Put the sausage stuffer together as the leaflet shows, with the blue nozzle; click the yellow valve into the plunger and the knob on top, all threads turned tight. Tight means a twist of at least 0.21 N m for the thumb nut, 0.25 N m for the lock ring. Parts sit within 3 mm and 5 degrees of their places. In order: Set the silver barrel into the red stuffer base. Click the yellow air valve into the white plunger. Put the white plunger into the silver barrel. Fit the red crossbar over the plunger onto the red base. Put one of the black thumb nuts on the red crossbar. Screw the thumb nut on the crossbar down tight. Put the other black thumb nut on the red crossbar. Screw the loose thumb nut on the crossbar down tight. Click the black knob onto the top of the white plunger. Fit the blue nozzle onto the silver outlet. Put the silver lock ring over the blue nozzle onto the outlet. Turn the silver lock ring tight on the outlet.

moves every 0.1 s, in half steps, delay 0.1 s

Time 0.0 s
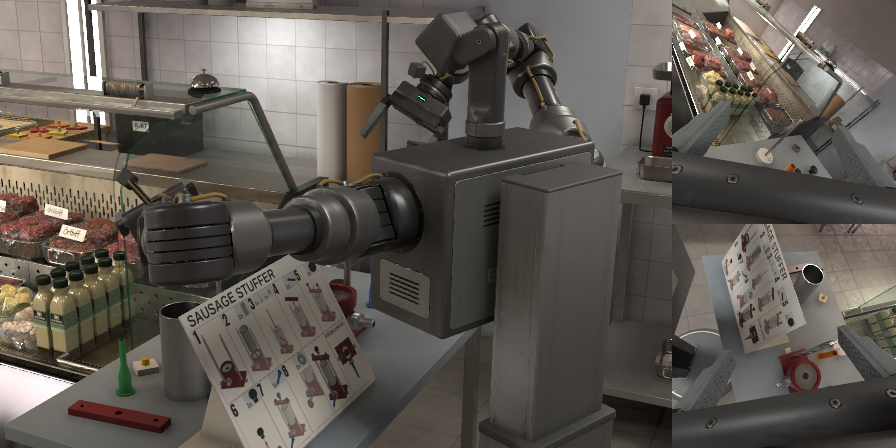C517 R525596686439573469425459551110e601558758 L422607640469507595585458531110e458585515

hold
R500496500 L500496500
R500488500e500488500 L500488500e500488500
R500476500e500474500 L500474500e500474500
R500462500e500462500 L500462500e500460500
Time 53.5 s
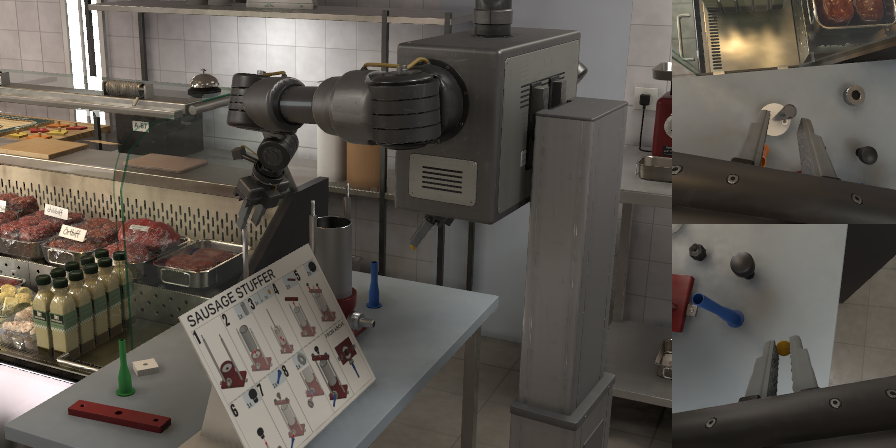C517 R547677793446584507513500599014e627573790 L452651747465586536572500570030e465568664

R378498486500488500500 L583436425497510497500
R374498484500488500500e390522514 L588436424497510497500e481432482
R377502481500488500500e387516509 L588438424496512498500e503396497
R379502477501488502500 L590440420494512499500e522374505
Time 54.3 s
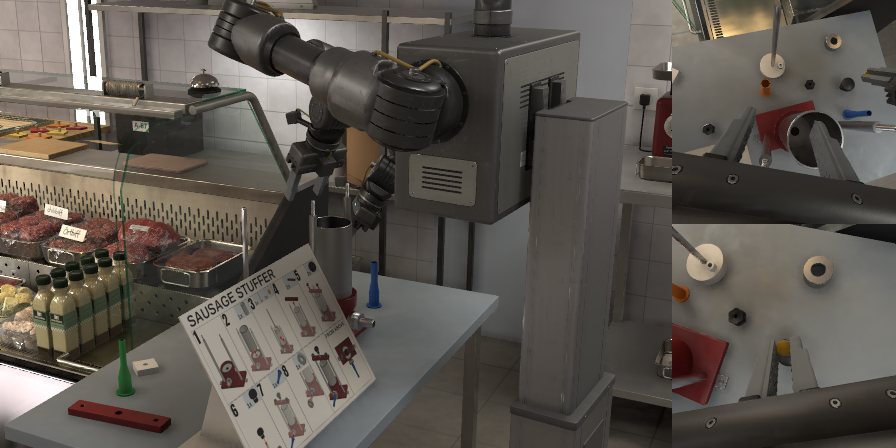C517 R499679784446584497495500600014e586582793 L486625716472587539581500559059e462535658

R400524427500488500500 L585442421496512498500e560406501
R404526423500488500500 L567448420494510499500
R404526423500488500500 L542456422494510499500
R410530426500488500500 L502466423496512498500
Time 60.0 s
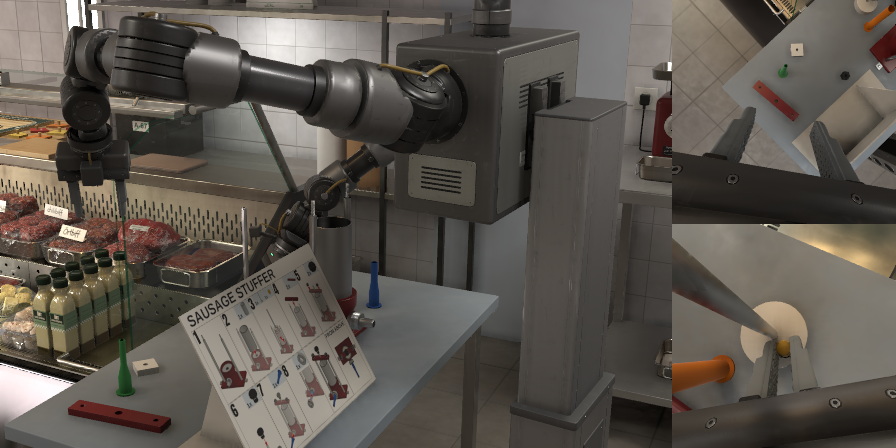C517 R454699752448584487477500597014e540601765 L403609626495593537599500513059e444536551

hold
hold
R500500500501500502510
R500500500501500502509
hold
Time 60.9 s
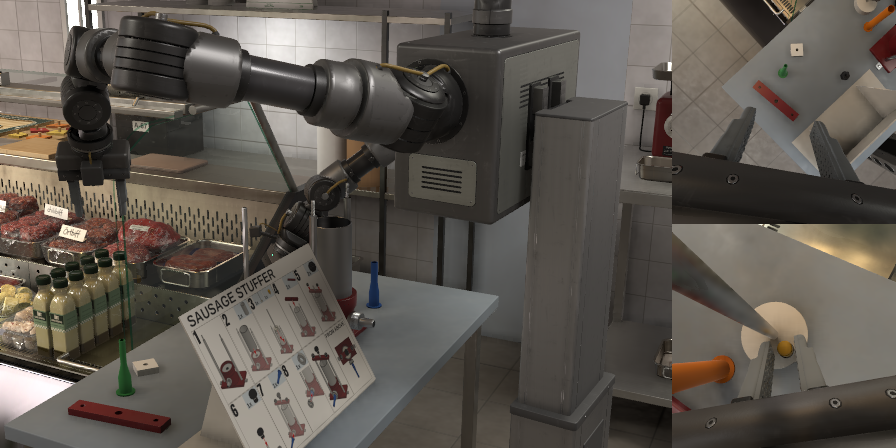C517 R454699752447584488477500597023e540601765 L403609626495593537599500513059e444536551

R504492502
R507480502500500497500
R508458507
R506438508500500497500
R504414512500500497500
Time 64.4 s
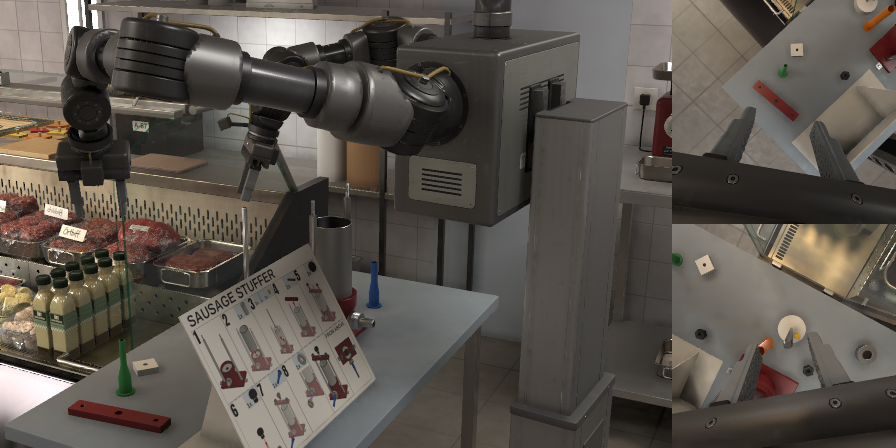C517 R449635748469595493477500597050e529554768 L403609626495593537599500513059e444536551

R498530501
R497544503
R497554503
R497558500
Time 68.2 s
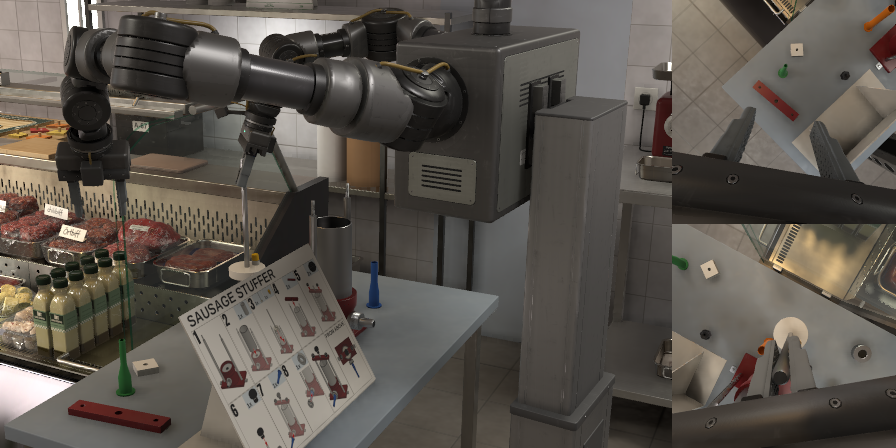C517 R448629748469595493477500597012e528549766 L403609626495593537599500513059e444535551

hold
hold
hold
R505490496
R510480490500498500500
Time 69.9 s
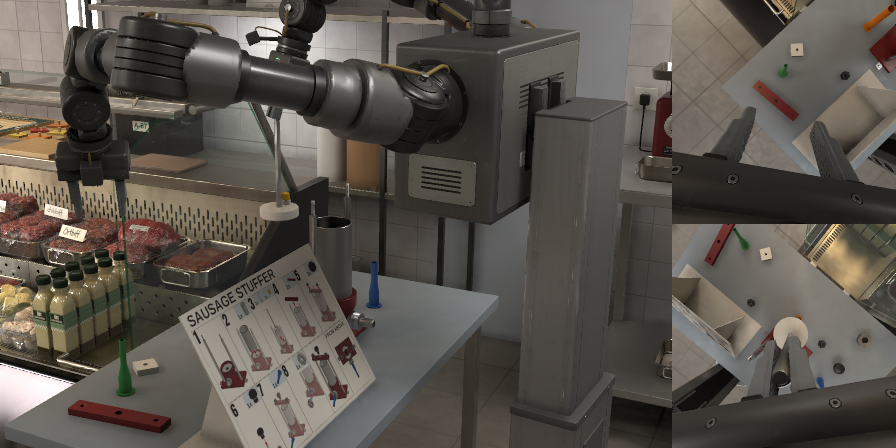C517 R468587726471595487457500590012e542519768 L403609626495593537599500513059e444536551

R607494501500486500500
R597508506500488500500
R581518504500490500500
R558518502499492498500
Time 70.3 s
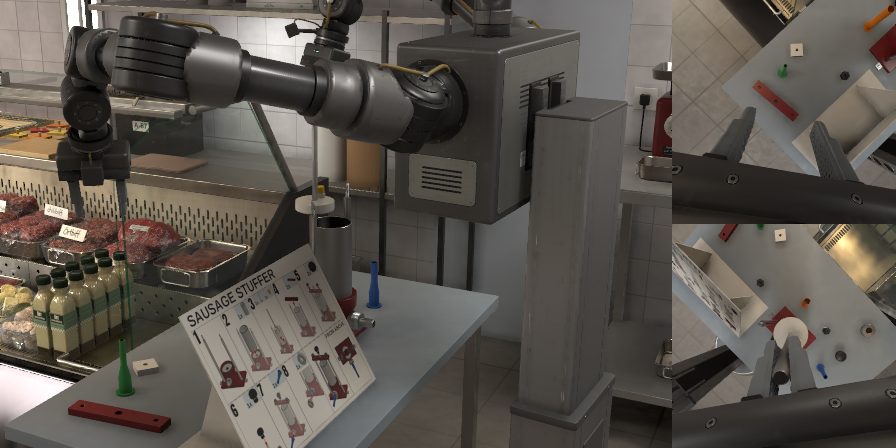C517 R490584724472595484448499585012e555517776 L403609626495593537599500513059e444536551

R534518501
R516516500
hold
R503502500
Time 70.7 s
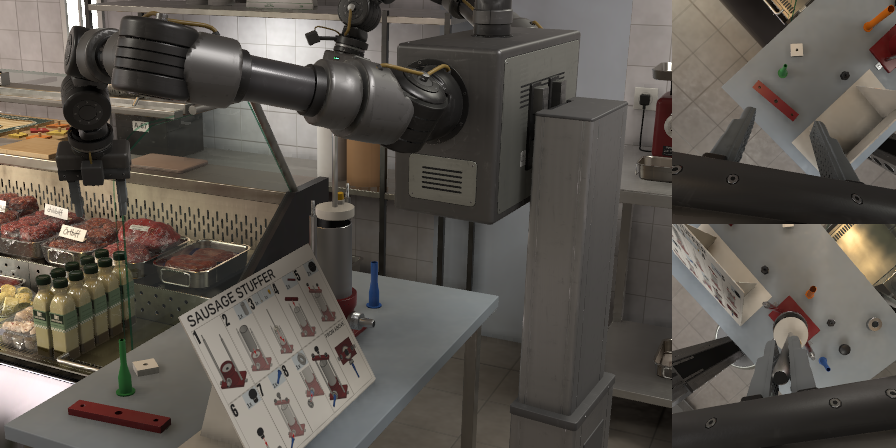C517 R498587725473595482445500584012e560520780 L403609626495593537599500513059e444536551

hold
hold
hold
hold
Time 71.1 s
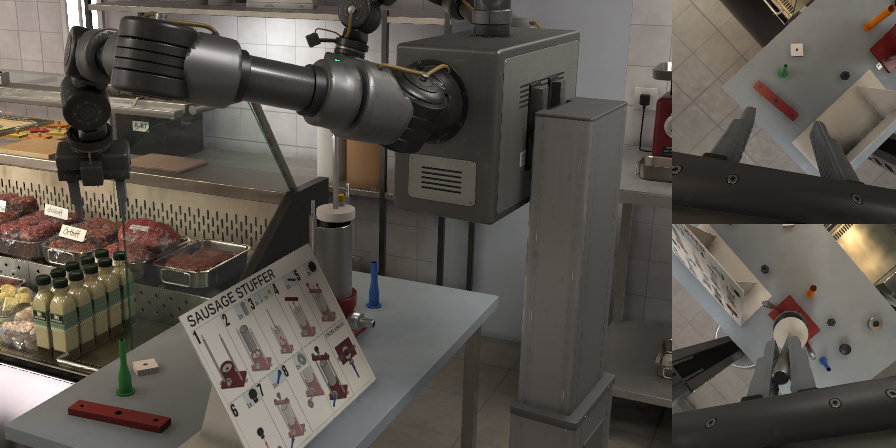C517 R499588725474595482445500584012e560520780 L403609626495593537599500513059e444536551

R497500497
R495502497
R493502495
R492502493
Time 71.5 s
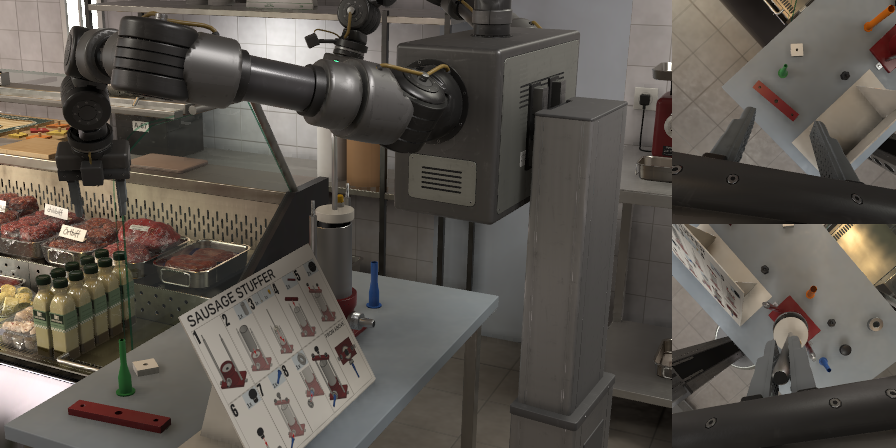C517 R498589724474595482445500584012e560521780 L403609626495593537599500513059e444536551

R492502493
R493504495
R496504498
R499504498
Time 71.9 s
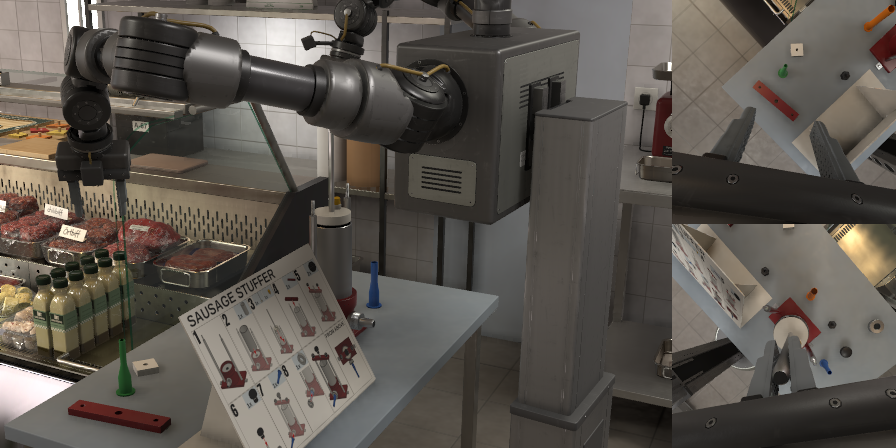C517 R496589723474595482445500584012e558521779 L403609626495593537599500513059e444536551

R502504499
R502506499
R502508499
R502508499
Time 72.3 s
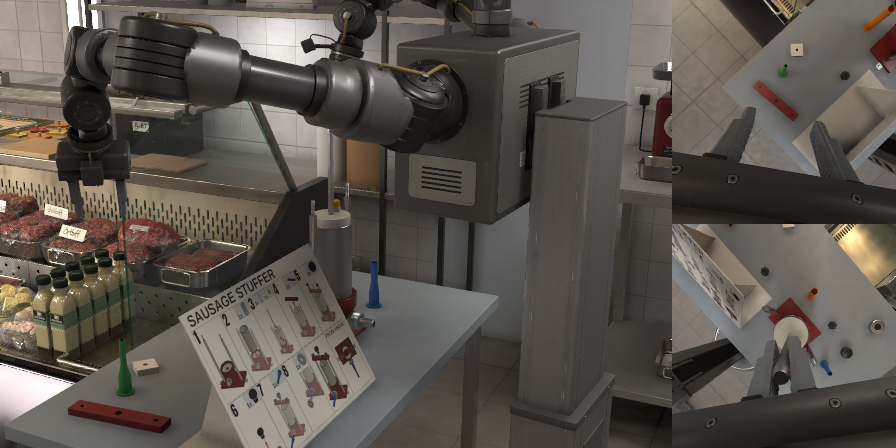C517 R496591723473595482445500584012e557522779 L403609626495593537599500513059e444536551

R502506499
R501506502
R501506502
R501506502
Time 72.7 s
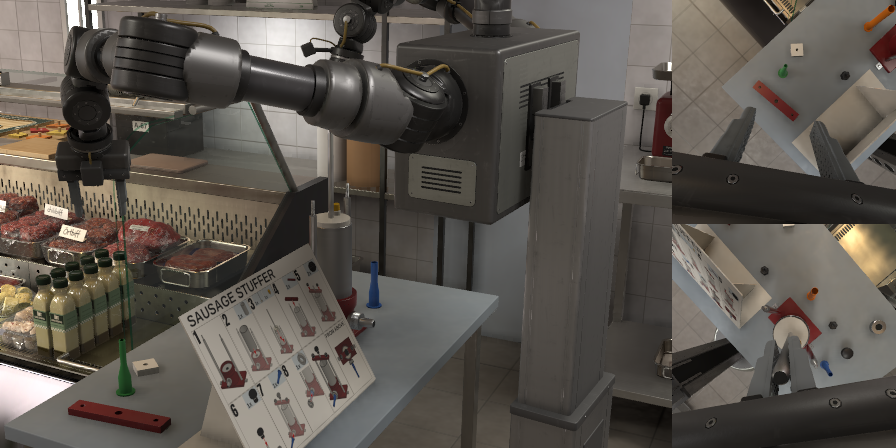C517 R496593723474595482445500584012e557523780 L403609626495593537599500513059e444536551

R502504499
R502500499
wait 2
R502502499
R500512500500500503500
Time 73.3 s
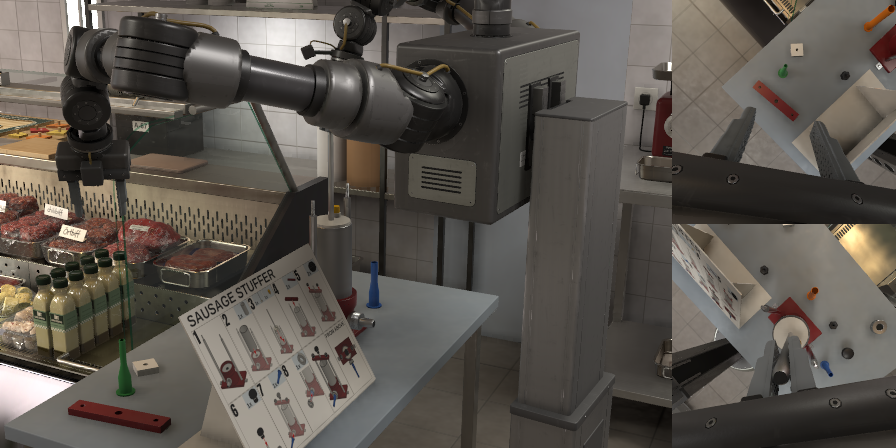C517 R496594723474595482445500584012e556524780 L403609626495593537599500513059e444536551

R500526500
R501538502
R500554500e488530504
R500562500
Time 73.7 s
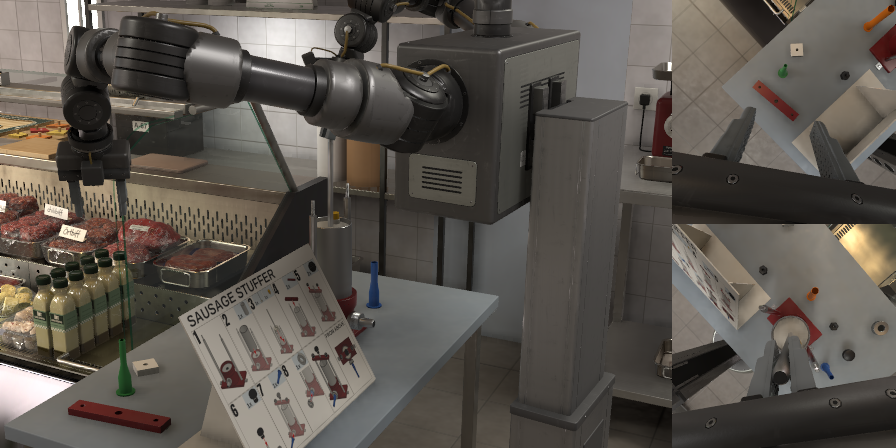C517 R496599723473595482445500584012e555527781 L403609626495593537599500513059e444536551

R500566500
R502564499
R502564499
R503566500
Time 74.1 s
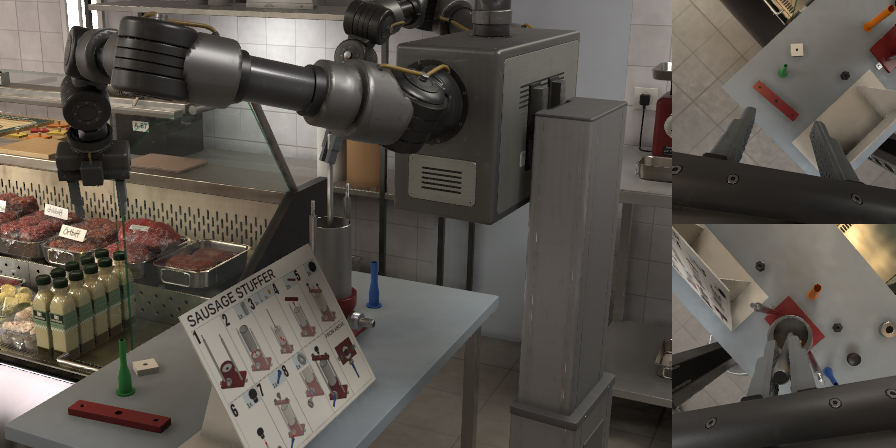C517 R496612723472594482445500584012e553536782 L403609626495593537599500513059e444536551

R501564502
R501562502
R500558500
R502550499e490528498
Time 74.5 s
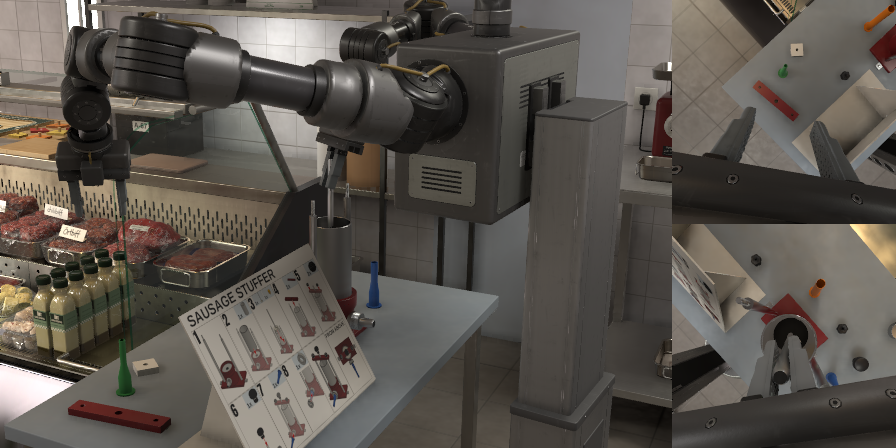C517 R496625723472594482445500584012e550546783 L403609626495593537599500513059e444536551

R502534499e492518496
R503520500
R503508500
hold
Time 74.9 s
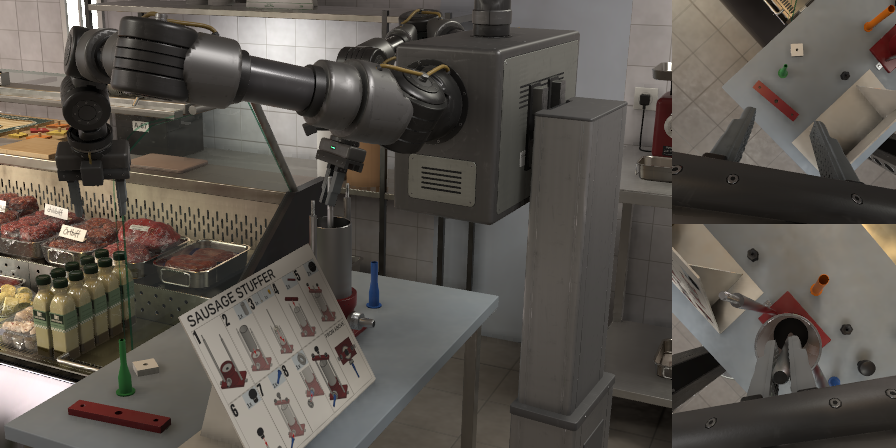C517 R496633723472594482445500584012e549551783 L403609626495593537599500513059e444536551

hold
hold
R498498501
hold
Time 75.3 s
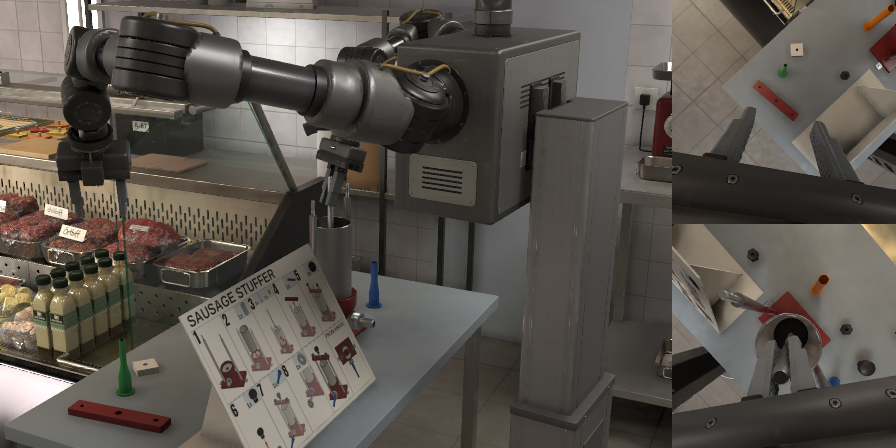C517 R496633723472594482445499584012e549551783 L403609626495593537599500513059e444536551

hold
R503498500
hold
R502500499501500502518
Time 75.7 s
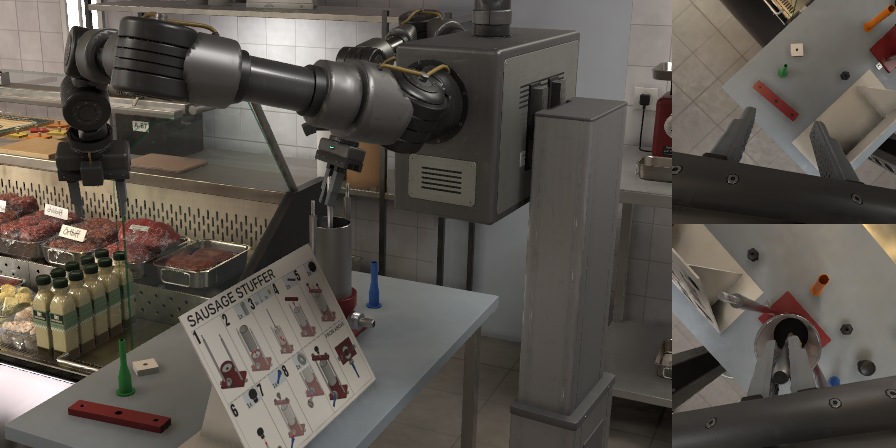C517 R496633723473594482445500584012e549551783 L403609626495593537599500513059e444536551

R500500500
R500500500500500500500
hold
hold
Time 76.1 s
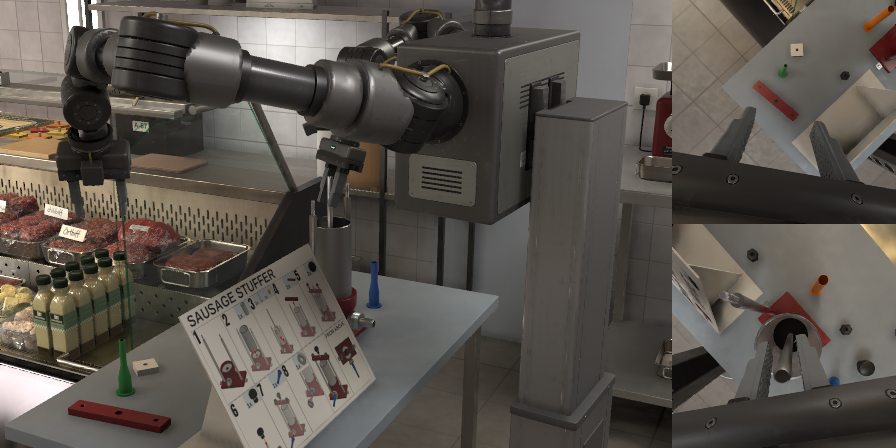C517 R496633723472594483445499584027e549551783 L403609626495593537599500513059e444536551

hold
R503498500 L502502499500500500503
R508492504 L500512500500496500500
R515482509 L501526502500490500500
R528468519 L501550504500482500500
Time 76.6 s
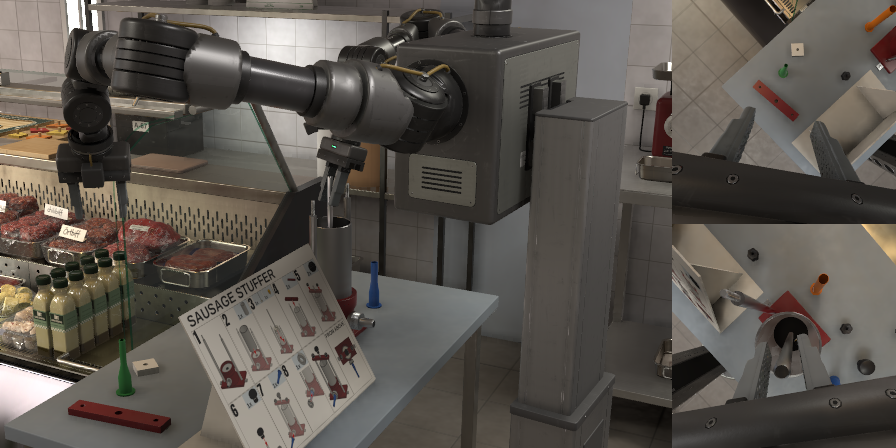C517 R497632724472594482445499584030e550551784 L403610626495593537599500515062e444536551

R543456527500502500530 L502572506499474498500
R559440537500504500500 L502598509499464498500
R570432549500506500500 L503614510499456498500
R575432560498508501500 L503624510500452500500e480552526
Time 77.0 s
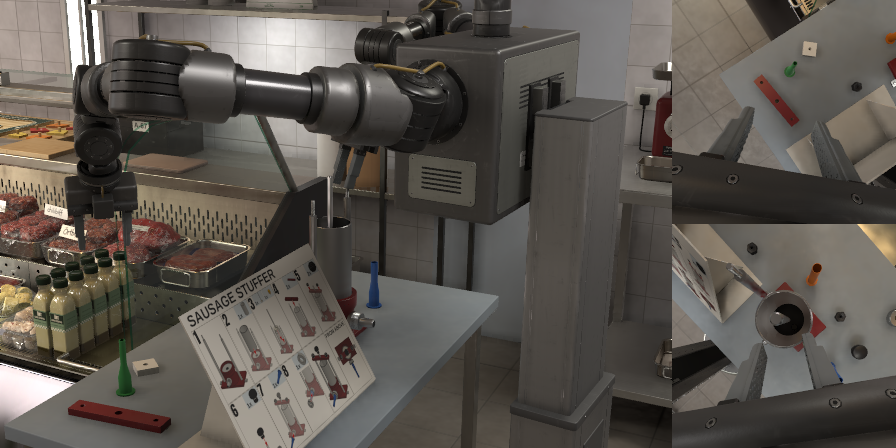C517 R506622729472594483447499585046e559545788 L403626628489593535594499534062e442542552

R571438569498510501500 L503628510500452500500
R564450582498510501500 L502632512497450500500
R553464594500510500500e623498516 L502634512497450500500
R538478608498512501500e614510508 L502632512499450498500
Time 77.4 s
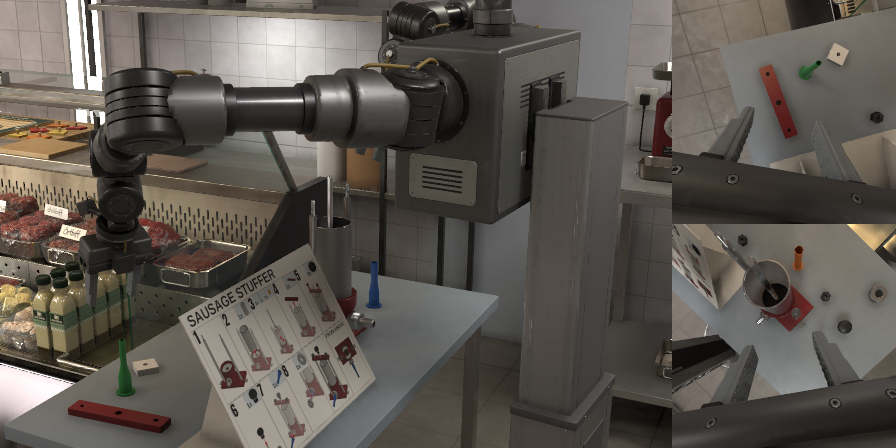C517 R519611744469594484452499588060e583540793 L404651630479594528578499563062e438554558

R529488618498512501500e601518503 L502632509500452500500
R524496625498512501500 L502630509498452501500
R520500623500510500500 L503620507497456500500
R510500621500510500500 L502602506499462498500
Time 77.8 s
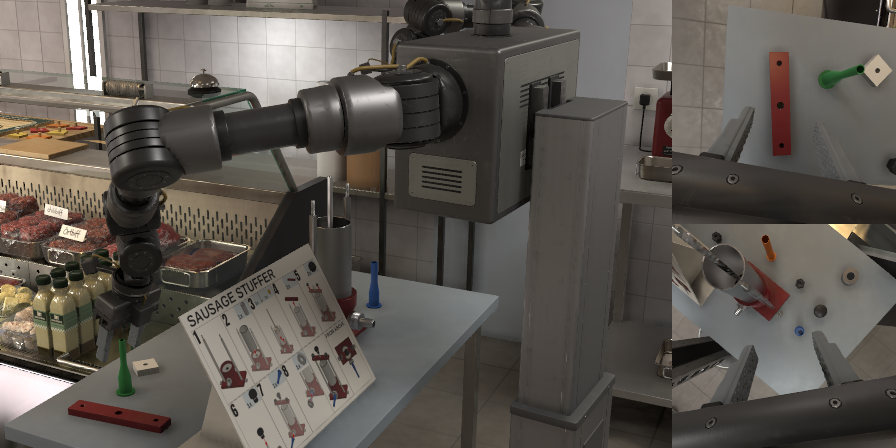C517 R525608767467593485459500591060e604543795 L404677631472594519553499585062e434569570

R498500615501512502500 L501580504500470500500
R479500604501512502500 L500554503500480500500
R465500590501510502500 L501532502500488500500
R454500571501508502500e456488502 L501514502
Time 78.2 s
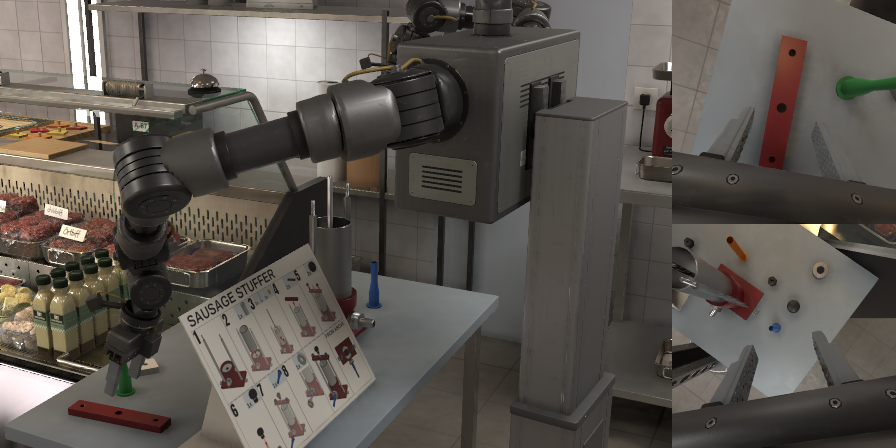C517 R524608787465593487465500594060e609546795 L405691632470594513538500593062e435581579

R453500551500508500500 Le498498510
R463498530
R475498517
R489500506
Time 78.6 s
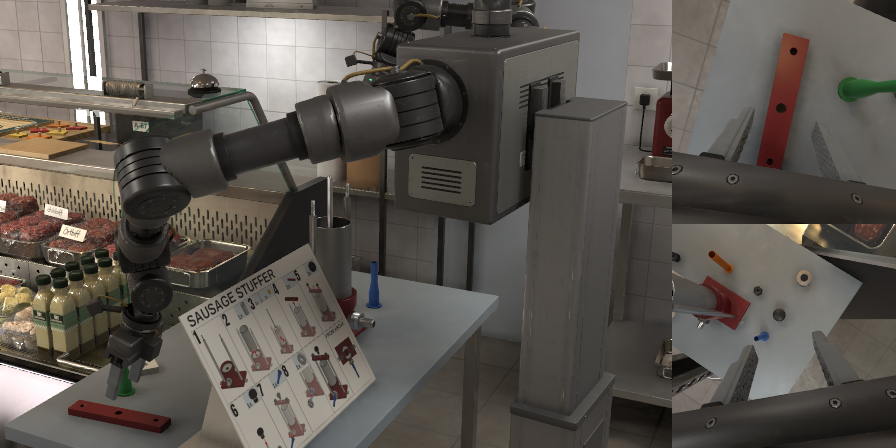C517 R516608798465593488470501595060e601544795 L405693633469594512535500594062e435582581

R496500501501500502500
R500500500
hold
hold
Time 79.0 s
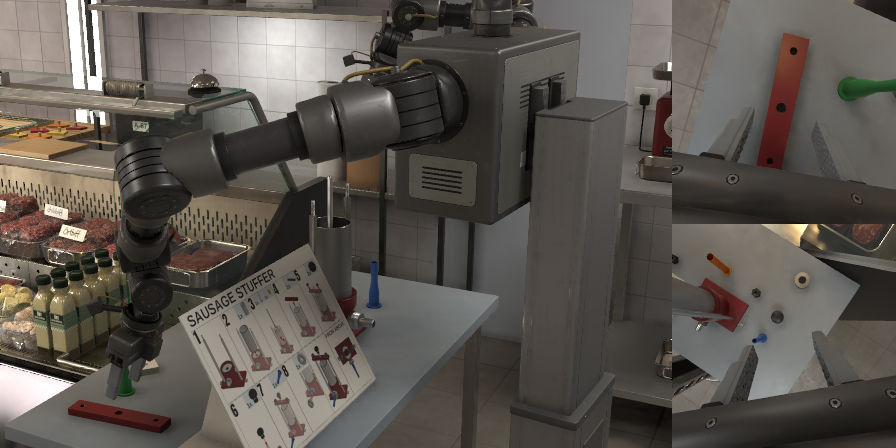C517 R515608799464593489470500595060e600544795 L405693632469594512536499593062e435582581

L499504498
L499508498
L497518500
L496528501498498501500
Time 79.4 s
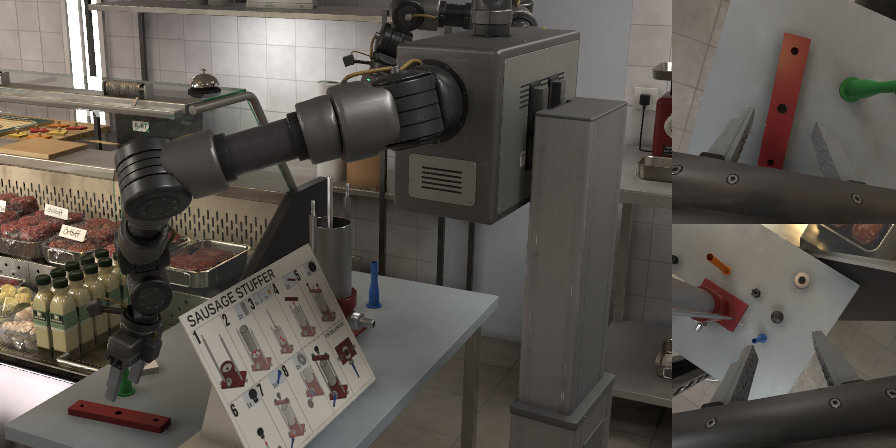C517 R515608799464593489470500595060e600544795 L404693632469594512535500593062e435582581

L493540503
L493548503
L491548502
L494542502
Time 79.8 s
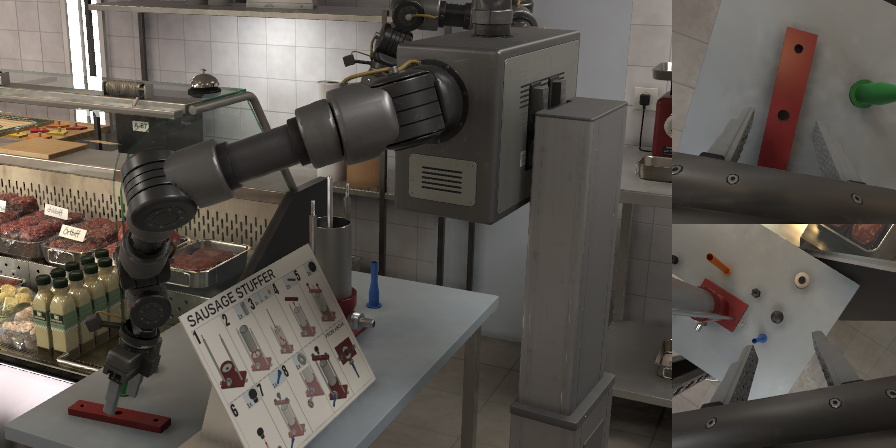C517 R515608799464593489470500595060e600544795 L403701633469594511535500594062e436588585

L496530501
L497520503
hold
hold
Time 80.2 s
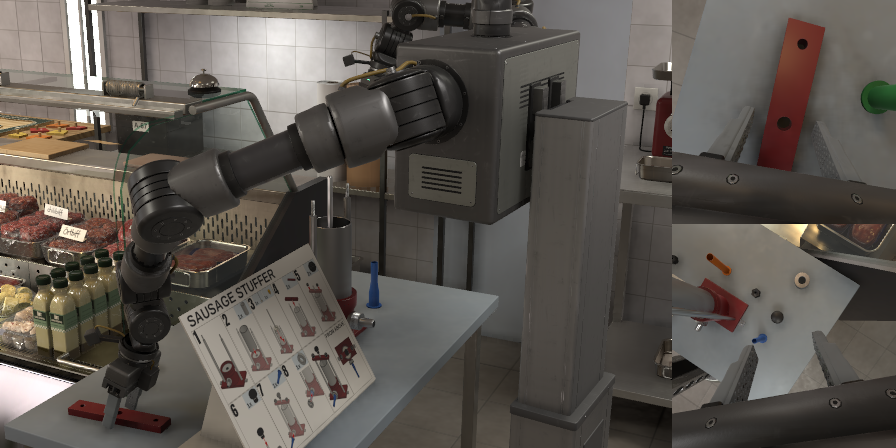C517 R515608799464593489470500595060e600544795 L402707633469594511535500594062e438593588

L500500500500500500460
L500500500500500500460
L500500500500500500460
hold
L500500500500500500460
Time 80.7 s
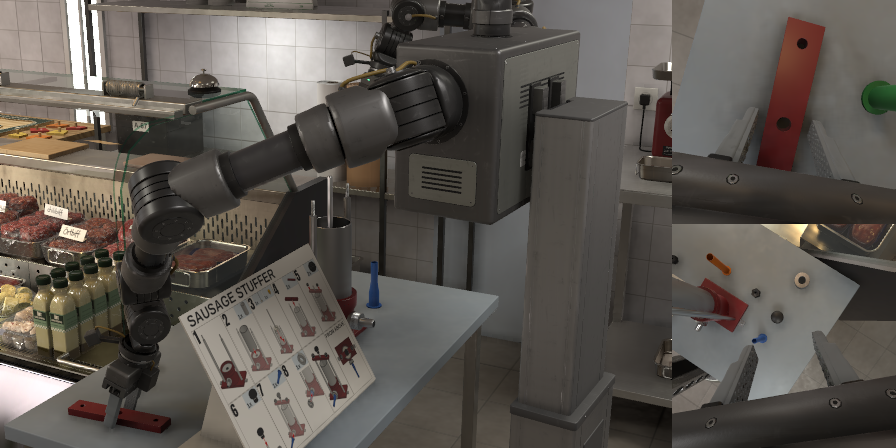C517 R515608799464593489470500595060e600544795 L402708633469594511535500594047e438593588

L500500500500500500490
L500500500500500500490
L500492500500500500490
L500482500
L500464500
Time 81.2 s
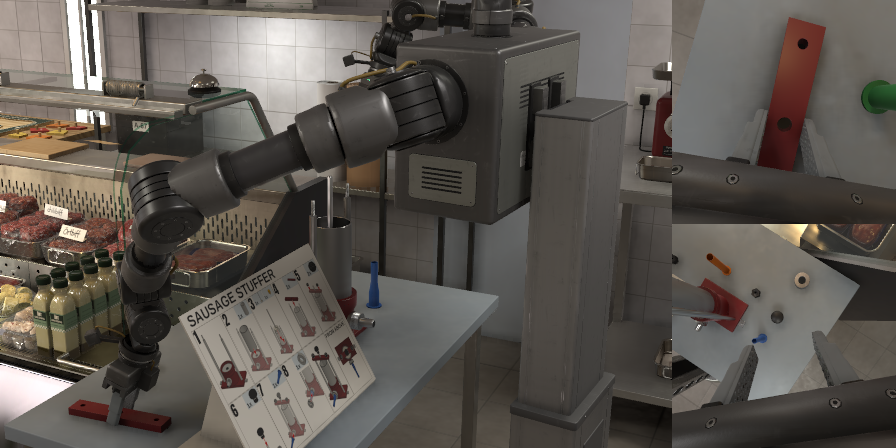C517 R515608799464593489470500595060e600544795 L402707633469594511535501594035e438593588

L500448500
L500444500
L500456500
L502476499
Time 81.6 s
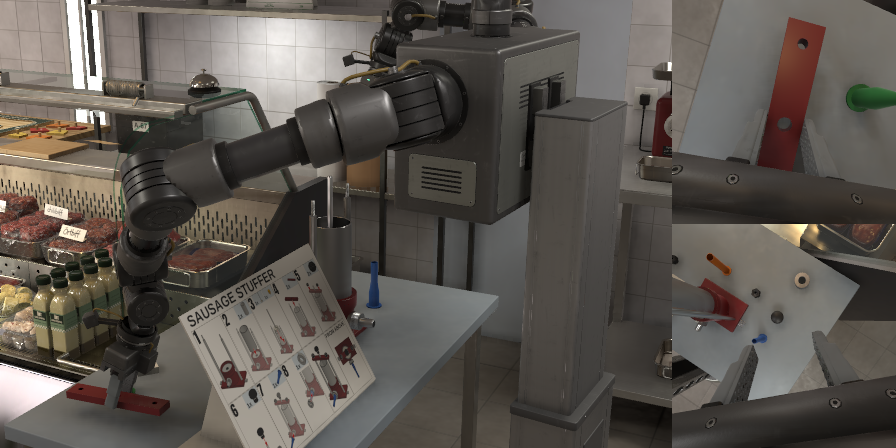C517 R515608799464593489470500595060e600544795 L402698633469594511535500594035e436587585

hold
hold
hold
hold
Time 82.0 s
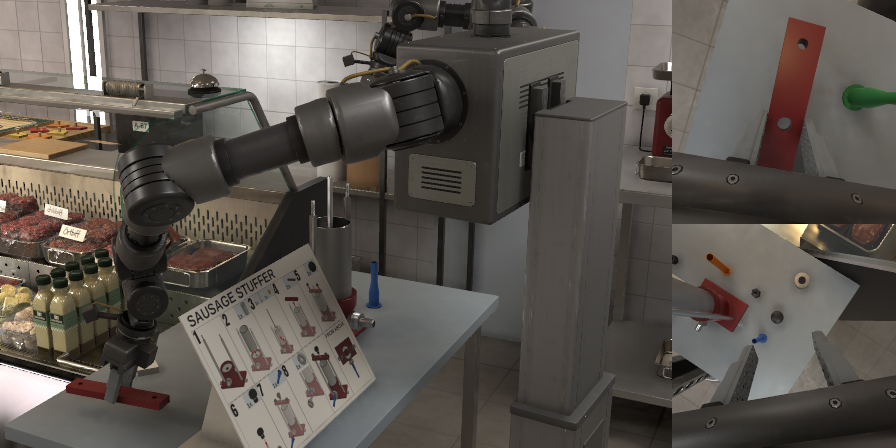C517 R514608799464593489470500595060e600544795 L402697633469594511535500594035e435585584

L505490503500502500500
L511478507500504500500
L517458515500510500500e492468493
L528442521500516500500e490454490
L538420531500522500500
